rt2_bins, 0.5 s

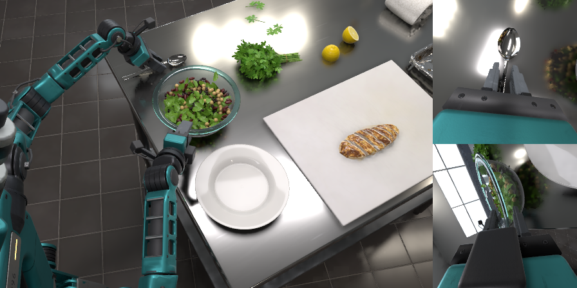R 437 358 99, 35 83 -42, -16 -39 -91, 34. L 392 687 18, 56 13 -82, 22 -97 -1, 26. Camera 397 -225 966, 11 52 -85, 98 -18 2

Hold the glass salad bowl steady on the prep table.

0 128 128 127 128 128 128 254 128 128 127 128 128 128 184
